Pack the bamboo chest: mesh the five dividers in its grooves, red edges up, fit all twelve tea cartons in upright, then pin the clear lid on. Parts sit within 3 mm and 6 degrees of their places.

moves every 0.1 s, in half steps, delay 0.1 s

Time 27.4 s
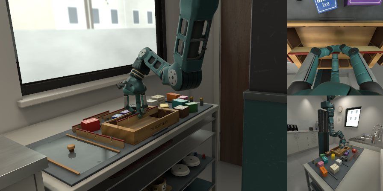C512 R492579503504600499594496534000t500494651i506503651m490506653e533532450

R500526500
R500526500
R500518500
R500510500
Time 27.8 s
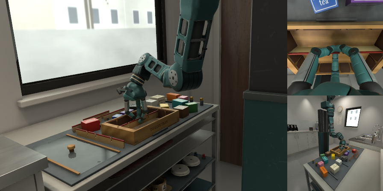C512 R492584503504600499594496534000t500494651i506503651m490506653e534532449

R500504500
hold
hold
Rt500521485i473484476m532482473
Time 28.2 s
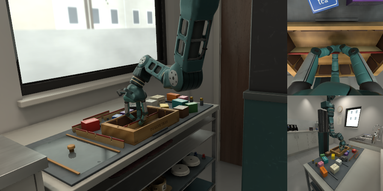C512 R492586503504600500594496534000t500494651i506503651m490506653e534532449

R500498500t500509494i486492489m518489487
Rt500494500i503502499m501499497
Rt500488502i510506502m495503500
Rt500489502m494503500
Rt500491502i509505503m495503501
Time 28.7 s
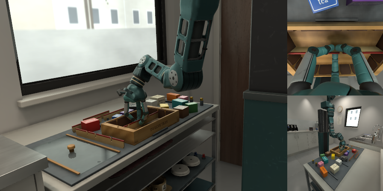C512 R492586503504600499594496534010t500486652i511506651m487507652e534532449

R500498500t500498500i504502501m497502500
R500494500i501501500m499500500
R500484500
R500466500
